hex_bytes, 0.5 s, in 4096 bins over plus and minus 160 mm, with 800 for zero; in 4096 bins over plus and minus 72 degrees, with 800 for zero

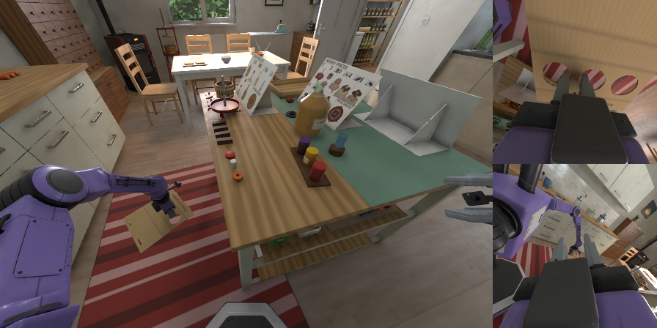R 291 184 127, -100 -1 0, 0 -71 71, 34. L -365 721 412, 0 100 0, -71 0 70, 23. Base. Camera 1275, 0 69 72, 100 0 0

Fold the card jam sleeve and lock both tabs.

810804800800800800A367FB7FD7E1800800800CE8800800800
